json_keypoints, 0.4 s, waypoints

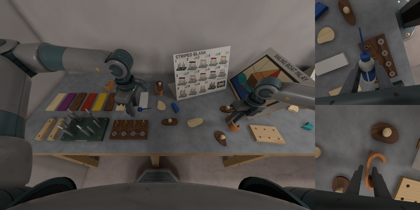R 434 -431 38, 0 0 -100, 2 -100 0, 26. L 439 117 138, 0 0 -100, -97 23 0, 37. Base. Head 0 52. Camera 131 -2 579, 62 0 -79, 0 -100 0
{"right": {"points": [435.0, -431.4, 157.5, 434.1, -408.3, 37.5, 434.9, -454.5, 37.6]}, "left": {"points": [438.7, 117.0, 258.2, 411.0, 123.6, 138.2, 466.3, 110.8, 138.2]}, "base": [0.0, 0.0, 0.000], "head": [0.000, 0.902]}

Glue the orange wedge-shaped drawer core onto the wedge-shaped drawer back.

{"right": {"points": [434.7, -431.6, 154.8, 434.1, -408.5, 34.8, 434.9, -454.7, 34.8]}, "left": {"points": [438.3, 117.7, 258.1, 416.2, 123.3, 138.1, 460.9, 112.6, 138.2]}, "base": [-0.1, 0.7, 0.000], "head": [-0.008, 0.899]}
